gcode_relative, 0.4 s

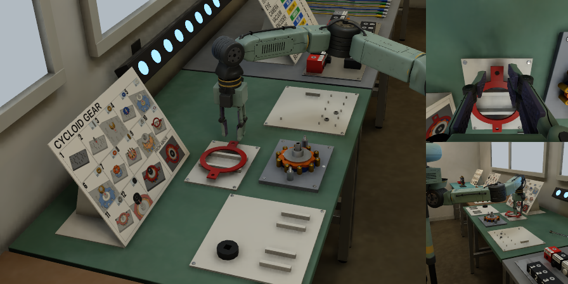R 795 -89 56, -1 0 -100, -96 28 1, 37. Base. Camera 679 1383 912, 10 -85 -52, -99 -8 -6

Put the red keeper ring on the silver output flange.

G91 G1 X0.1 Y0.0 Z-9.6 A0.2 B-0.4 C0.2 S37.1
